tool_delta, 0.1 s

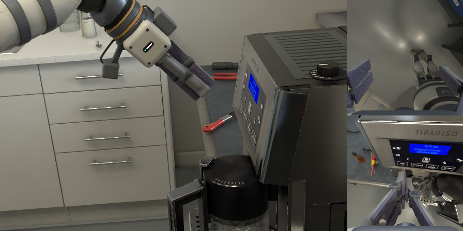R 20 275 759, 64 75 17, 17 8 -98, 0. L -455 324 890, 0 100 0, 72 0 -69, 120. Camera 607, -3 39 92, 100 7 0

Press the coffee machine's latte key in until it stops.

R500500500500500500500 L500500500
